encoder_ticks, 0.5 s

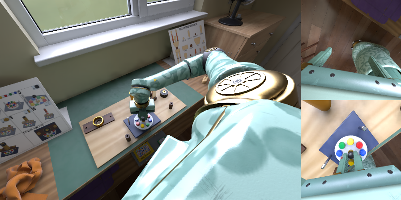R joints 58 68 -78 123 -144 91 75, 364 -303 794, 0 0 -100, -72 -70 0, 17. L joints -19 6 8 122 47 -116 35, 243 297 673, 0 0 -100, 0 -100 0, 110. Torso joints 295. Base. Head -52 49. Camera 131 -62 1326, 40 -52 -76, -79 -61 0
2709,2821,1159,3444,409,3082,2906,17,1829,2111,2134,3439,2585,726,2450,110,295,0,0,2048,1451,2610

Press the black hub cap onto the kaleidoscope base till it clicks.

2697,2814,1156,3428,404,3065,2908,8,1831,2110,2134,3439,2586,723,2452,110,294,0,0,2048,1451,2610
